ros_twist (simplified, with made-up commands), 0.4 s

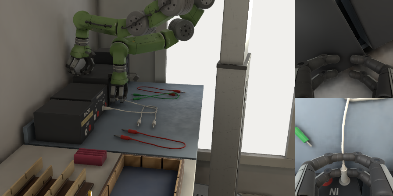R 376 61 13, 2 0 -100, -13 99 0, 0, tips 18 -5 128, 18 4 129, -18 11 128, -18 -11 128. L 569 70 127, 15 -6 -99, 44 90 1, 19, tips 18 19 128, 18 -16 127, -18 -20 130, -18 18 130. Base. Camera -243 1493 546, 30 -90 -31, -95 -32 1

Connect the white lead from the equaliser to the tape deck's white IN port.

right_twist: {linear: {x: -0.007, y: -0.002, z: -0.005}, angular: {x: 0.00, y: 0.00, z: 0.00}}
right_gripper: {position: 0.000}
right_thumb: {thumb_x: 0.000, thumb_y: 0.000, thumb_z: 0.000}
right_index: {index_x: 0.000, index_y: 0.000, index_z: 0.000}
right_middle: {middle_x: 0.000, middle_y: 0.000, middle_z: 0.000}
right_ring: {ring_x: 0.000, ring_y: 0.000, ring_z: 0.000}
left_twist: {linear: {x: 0.001, y: 0.000, z: -0.001}, angular: {x: 0.00, y: 0.00, z: 0.00}}
left_gripper: {position: 0.024}
left_thumb: {thumb_x: 0.000, thumb_y: 0.000, thumb_z: 0.000}
left_index: {index_x: 0.000, index_y: 0.000, index_z: 0.000}
left_middle: {middle_x: 0.000, middle_y: 0.000, middle_z: 0.000}
left_ring: {ring_x: 0.000, ring_y: 0.000, ring_z: 0.000}
cmd_vel: {linear: {x: 0.000, y: 0.000}, angular: {z: 0.000}}
